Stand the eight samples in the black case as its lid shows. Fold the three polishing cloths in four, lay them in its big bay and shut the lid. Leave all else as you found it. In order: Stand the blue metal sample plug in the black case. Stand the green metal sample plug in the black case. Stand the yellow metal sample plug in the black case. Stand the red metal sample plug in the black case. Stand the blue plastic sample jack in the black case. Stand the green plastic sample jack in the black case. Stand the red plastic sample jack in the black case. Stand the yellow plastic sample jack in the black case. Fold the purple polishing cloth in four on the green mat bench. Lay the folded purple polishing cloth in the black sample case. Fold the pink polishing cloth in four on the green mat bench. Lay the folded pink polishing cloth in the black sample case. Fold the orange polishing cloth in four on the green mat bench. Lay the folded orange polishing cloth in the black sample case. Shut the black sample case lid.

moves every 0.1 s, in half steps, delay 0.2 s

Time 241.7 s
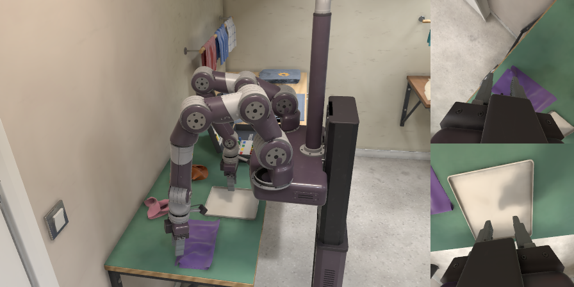C528 R506743600500600499520501598046e483621606 L455736495487599500475497597040e481613496

R517500528 L530536519505536493500
L528544515505536491500
L526554513505534489500
L522558512505532489500
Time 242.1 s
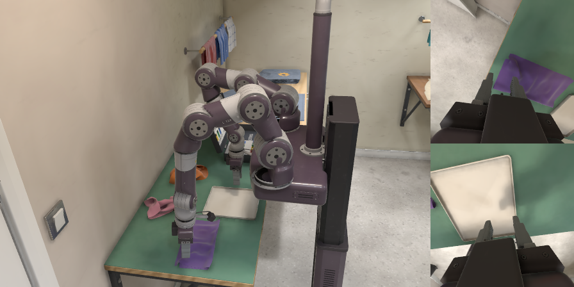C528 R511744607500600499520501598046e486622616 L461744499493600505500495600040e480620496

L515550508503526492500
L513536507501520494500
L508518503
R504498500
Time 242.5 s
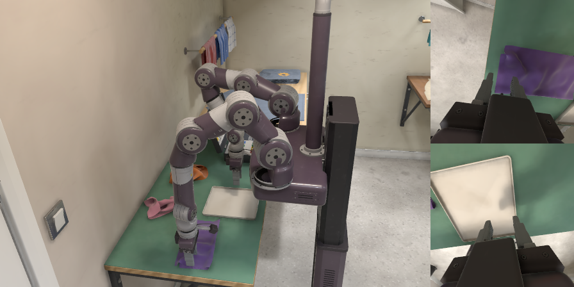C528 R510744607501600500520500598046e486622616 L464755501502600508519492598040e475630496

R504498500 L502498500
hold
hold
hold
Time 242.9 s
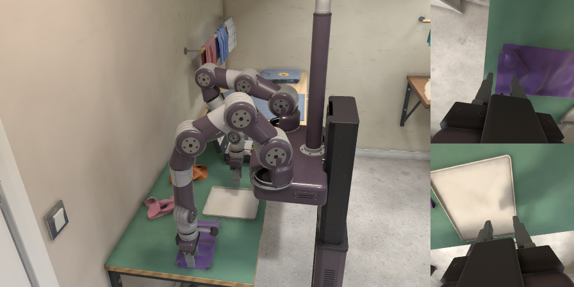C528 R511744607501600500520500598046e486622616 L464756501502600508520492598040e474630496

R500500500
Re507496493
hold
hold
R502498500
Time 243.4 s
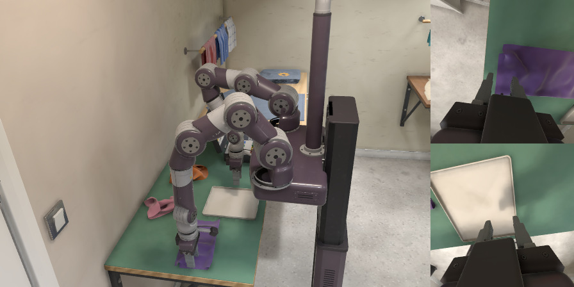C528 R510744607501600500520500598046e486622615 L464756501502600508520492598040e475630496

L500498500
L502510500
L506528501500498500500
L506534503
L504528504
